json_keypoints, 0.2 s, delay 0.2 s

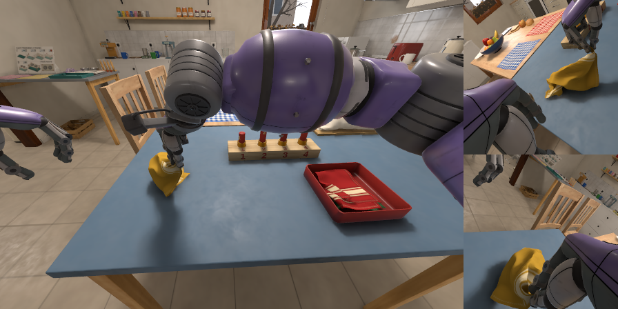R 544 112 112, 8 5 -100, 81 57 10, 0, tips 13 34 126, 23 45 124, 5 47 125, -10 43 56. L 493 338 148, 0 -1 -100, -87 50 0, 40, tips 15 -19 124, 21 -74 125, 4 -74 125, -12 -74 122. Base. Camera 235 -5 337, 82 -4 -57, -5 -100 0
{"right": {"points": [534.0, 105.3, 231.7, 535.4, 105.9, 111.3, 551.7, 117.4, 113.2], "thumb": [13.2, 34.2, 125.7], "index": [22.6, 45.3, 123.9], "middle": [5.1, 46.8, 125.4], "ring": [-9.9, 42.8, 55.7]}, "left": {"points": [492.8, 339.2, 267.7, 466.7, 353.3, 147.7, 518.6, 323.7, 147.8], "thumb": [14.7, -19.2, 124.1], "index": [20.7, -73.9, 125.1], "middle": [4.1, -74.1, 125.2], "ring": [-12.1, -74.4, 121.6]}, "base": [0.0, 0.0, 0.000]}

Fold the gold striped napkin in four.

{"right": {"points": [495.5, 100.0, 193.9, 493.4, 98.3, 73.5, 509.8, 109.6, 74.7], "thumb": [17.1, 58.5, 116.9], "index": [20.5, 38.8, 120.6], "middle": [4.9, 38.2, 120.0], "ring": [-9.9, 41.9, 56.4]}, "left": {"points": [492.8, 339.3, 267.7, 466.8, 353.3, 147.6, 518.5, 323.8, 147.8], "thumb": [14.8, -19.7, 124.1], "ring": [-12.1, -74.5, 121.5]}, "base": [-0.1, 0.0, 0.000]}
